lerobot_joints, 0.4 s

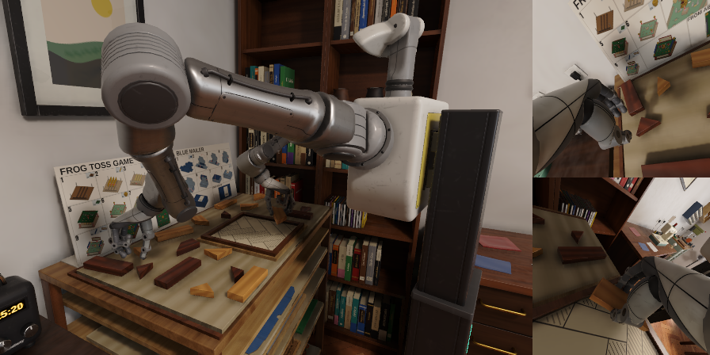R joints 88 25 -90 105 115 -99 -132, 461 -35 84, -2 -3 -100, -67 -75 4, 39, tips 14 23 134, 26 78 135, 7 78 135, -11 46 60. L joints 79 96 -121 126 20 -49 115, 529 496 91, 3 1 -100, -87 -49 -4, 35, tips 14 -25 134, 26 -76 135, 7 -77 135, -11 -44 71. Torso joints 774. Base. Camera -177 790 449, 63 -74 -22, -76 -65 1
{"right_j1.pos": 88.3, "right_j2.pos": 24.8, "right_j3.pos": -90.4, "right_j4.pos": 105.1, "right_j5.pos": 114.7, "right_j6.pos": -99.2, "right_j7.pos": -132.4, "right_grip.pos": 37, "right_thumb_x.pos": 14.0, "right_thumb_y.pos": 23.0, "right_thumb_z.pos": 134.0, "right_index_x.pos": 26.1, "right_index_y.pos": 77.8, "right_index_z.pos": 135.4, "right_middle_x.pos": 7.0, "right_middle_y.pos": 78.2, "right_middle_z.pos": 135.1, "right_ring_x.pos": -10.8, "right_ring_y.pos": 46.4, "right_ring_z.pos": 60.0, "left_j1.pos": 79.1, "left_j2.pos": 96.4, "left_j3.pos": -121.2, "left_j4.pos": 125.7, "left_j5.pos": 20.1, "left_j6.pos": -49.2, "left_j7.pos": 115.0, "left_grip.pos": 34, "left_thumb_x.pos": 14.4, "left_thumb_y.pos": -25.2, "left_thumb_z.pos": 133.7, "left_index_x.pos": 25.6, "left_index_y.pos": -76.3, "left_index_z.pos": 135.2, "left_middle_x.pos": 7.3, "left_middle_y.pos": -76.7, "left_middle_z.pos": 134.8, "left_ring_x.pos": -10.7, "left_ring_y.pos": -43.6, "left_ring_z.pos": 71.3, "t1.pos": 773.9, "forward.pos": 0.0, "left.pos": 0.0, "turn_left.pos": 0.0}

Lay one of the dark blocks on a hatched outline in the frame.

{"right_j1.pos": 90.0, "right_j2.pos": 22.4, "right_j3.pos": -92.2, "right_j4.pos": 109.8, "right_j5.pos": 112.0, "right_j6.pos": -99.4, "right_j7.pos": -135.8, "right_grip.pos": 23, "right_thumb_x.pos": 15.8, "right_thumb_y.pos": 45.8, "right_thumb_z.pos": 128.1, "right_index_x.pos": 24.8, "right_index_y.pos": 66.2, "right_index_z.pos": 132.7, "right_middle_x.pos": 6.9, "right_middle_y.pos": 66.9, "right_middle_z.pos": 132.0, "right_ring_x.pos": -10.8, "right_ring_y.pos": 46.1, "right_ring_z.pos": 59.8, "left_j1.pos": 79.1, "left_j2.pos": 96.2, "left_j3.pos": -121.2, "left_j4.pos": 125.6, "left_j5.pos": 20.1, "left_j6.pos": -49.3, "left_j7.pos": 115.1, "left_grip.pos": 34, "left_thumb_x.pos": 14.7, "left_thumb_y.pos": -24.7, "left_thumb_z.pos": 133.6, "left_index_x.pos": 25.6, "left_index_y.pos": -75.6, "left_index_z.pos": 135.2, "left_middle_x.pos": 7.3, "left_middle_y.pos": -76.7, "left_middle_z.pos": 134.8, "left_ring_x.pos": -10.7, "left_ring_y.pos": -44.3, "left_ring_z.pos": 71.3, "t1.pos": 774.4, "forward.pos": 0.0, "left.pos": 0.0, "turn_left.pos": 0.0}
